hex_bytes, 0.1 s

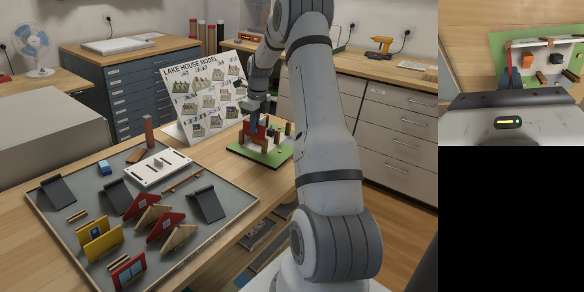R 125 491 922, -2 100 2, 63 0 77, 5. Base. Camera 585, 0 52 85, 100 -1 0

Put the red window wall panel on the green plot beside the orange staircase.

80080181E800800800FF7800800800
